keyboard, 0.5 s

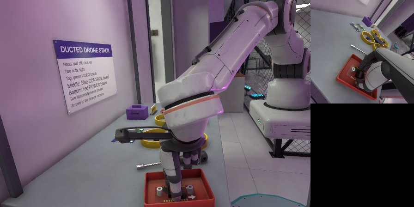R 25 327 405, 0 100 0, -1 0 100, 37, tips 21 35 177, 34 94 178, 9 93 178, -13 61 80, -32 59 72. Base. Camera 1215, -2 25 97, 100 8 0

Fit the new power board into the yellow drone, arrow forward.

> r47 w1 z2 thumb 0 1 0 index 0 2 0 middle 0 3 0 ring -1 -2 8 little 1 -3 8
